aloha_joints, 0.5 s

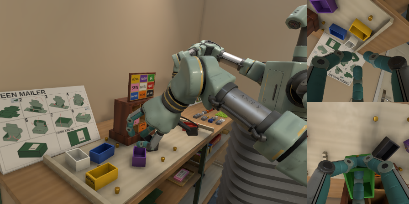R joints 112 23 -113 101 131 -87 53, 493 -91 205, 3 -2 -100, 72 69 1, 1, tips 0 -7 145, 6 1 145, -10 8 146. L joints 42 70 -24 111 108 -89 6, 522 383 240, 55 -31 -77, -45 67 -59, 24, tips 0 20 147, 17 -10 147, -17 -10 147. Torso joints 373. Base. Camera 388 837 456, 22 -95 -24, -97 -24 9
[0.741, 1.228, -0.416, 1.938, 1.882, -1.545, 0.101, 0.17, 0.000, 0.020, 0.147, 0.017, -0.010, 0.147, -0.017, -0.010, 0.147, 1.951, 0.402, -1.973, 1.757, 2.292, -1.525, 0.933, 0.01, 0.000, -0.007, 0.145, 0.006, 0.001, 0.145, -0.010, 0.008, 0.146, 0.373, 0.000, 0.000, 0.000]

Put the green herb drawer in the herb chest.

[0.739, 1.229, -0.415, 1.939, 1.883, -1.543, 0.100, 0.16, 0.000, 0.020, 0.146, 0.017, -0.010, 0.147, -0.017, -0.010, 0.147, 1.938, 0.360, -1.985, 1.669, 2.299, -1.513, 0.985, 0.04, 0.000, 0.006, 0.137, -0.012, -0.007, 0.132, 0.010, -0.006, 0.132, 0.373, 0.000, 0.000, 0.000]
